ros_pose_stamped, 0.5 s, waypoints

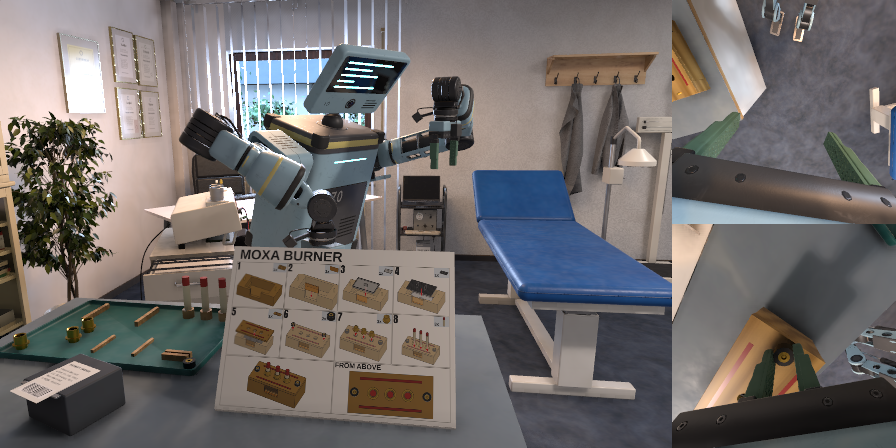R 342 -397 99, 0 0 -100, -98 19 0, 24. L 428 60 374, 0 0 -100, 0 100 0, 110. Base. Camera 1073 -1267 512, -61 77 -21, 79 62 -1
right_pose: {position: {x: 0.3421, y: -0.3971, z: 0.0991}, orientation: {x: 0.637, y: -0.771, z: 0.000, w: 0.001}}
right_gripper: {position: 0.0244}
left_pose: {position: {x: 0.4278, y: 0.0603, z: 0.3735}, orientation: {x: 0.000, y: -1.000, z: 0.001, w: 0.000}}
left_gripper: {position: 0.1100}
base: {forward: 0.0000, left: 0.0000, turn_left: 0.000}

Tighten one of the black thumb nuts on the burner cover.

right_pose: {position: {x: 0.3423, y: -0.3970, z: 0.0992}, orientation: {x: 0.747, y: -0.664, z: 0.000, w: 0.002}}
right_gripper: {position: 0.0394}
left_pose: {position: {x: 0.4280, y: 0.0603, z: 0.3734}, orientation: {x: 0.000, y: -1.000, z: 0.001, w: 0.000}}
base: {forward: 0.0001, left: 0.0000, turn_left: 0.000}
